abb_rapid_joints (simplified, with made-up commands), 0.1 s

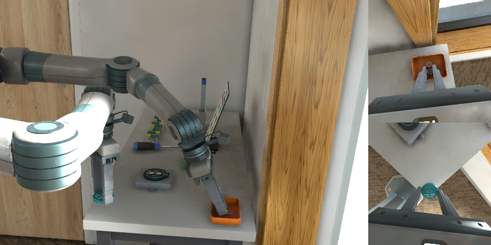R joints 91 30 -92 123 -91 88 -121, 481 -92 69, 0 0 -100, 54 -84 0, 55. L joints 89 0 -103 61 73 -65 62, 803 -73 22, 42 -4 -91, -9 -100 0, 19. Torso joints 681. Base. Camera 671 -1035 623, 2 94 -35, 100 -1 3
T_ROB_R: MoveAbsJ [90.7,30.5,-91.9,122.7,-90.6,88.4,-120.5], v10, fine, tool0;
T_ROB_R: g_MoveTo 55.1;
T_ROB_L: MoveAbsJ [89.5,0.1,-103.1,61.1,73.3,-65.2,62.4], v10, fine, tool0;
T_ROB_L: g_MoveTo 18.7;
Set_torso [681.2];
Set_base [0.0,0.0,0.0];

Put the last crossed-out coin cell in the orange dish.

T_ROB_R: g_MoveTo 45.0;
T_ROB_L: MoveAbsJ [89.5,0.1,-103.1,61.1,73.4,-65.3,62.4], v10, fine, tool0;
T_ROB_L: g_MoveTo 33.7;
